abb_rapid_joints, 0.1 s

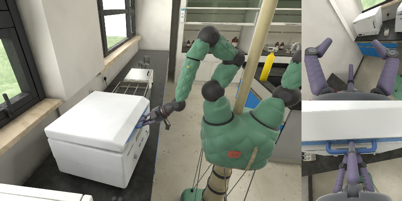R joints 67 -50 75 120 -135 42 127, 80 -546 1179, -12 -77 -63, -90 -19 39, 19. L joints 53 -12 15 123 65 89 40, 359 284 1461, 58 -81 -9, -81 -58 2, 102. Torso joints 473. Camera 880 -412 1767, -87 -10 -48, -12 99 1
T_ROB_R: MoveAbsJ [67.2,-50.2,75.2,119.6,-135.4,42.1,127.3], vmax, fine, tool0;
T_ROB_R: g_MoveTo 19.2;
T_ROB_L: MoveAbsJ [52.6,-12.5,15.4,122.8,64.5,88.6,40.4], vmax, fine, tool0;
T_ROB_L: g_MoveTo 102.0;
Set_torso [473.4];

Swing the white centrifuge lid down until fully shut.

T_ROB_R: MoveAbsJ [67.6,-48.8,77.8,117.3,-136.5,42.1,128.9], vmax, fine, tool0;
T_ROB_R: g_MoveTo 0.0;
T_ROB_L: MoveAbsJ [52.6,-12.4,15.4,122.8,64.5,88.6,40.4], vmax, fine, tool0;
